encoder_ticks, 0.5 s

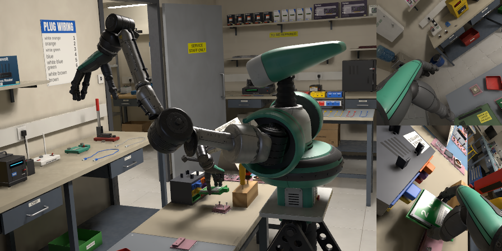R joints 65 62 -87 81 50 -90 121, 446 -489 81, -8 1 -100, -10 -100 0, 70, tips 15 5 124, 23 90 126, 6 90 125, -10 43 56, -22 42 51. L joints 105 48 -45 78 68 -113 19, 483 330 624, 0 0 -100, -100 1 0, 96, tips 15 12 123, 21 -106 124, 4 -106 125, -13 -107 122, -28 -104 102. Torso joints 405. Base. Camera -290 1462 763, 39 -90 -18, -92 -39 -6
2787,2751,1055,2969,2616,1019,3422,70,15,5,124,23,90,126,6,90,125,-10,43,56,-22,42,51,3247,2592,1538,2932,2827,761,2268,96,15,12,123,21,-106,124,4,-106,125,-13,-107,122,-28,-104,102,405,0,0,2048

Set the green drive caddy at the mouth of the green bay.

2766,2643,1057,2796,2613,1061,3370,55,18,48,116,23,68,124,6,69,122,-10,43,56,-21,41,51,3247,2593,1538,2934,2828,760,2269,96,15,12,123,21,-106,124,4,-106,125,-13,-107,122,-28,-104,102,405,0,0,2048
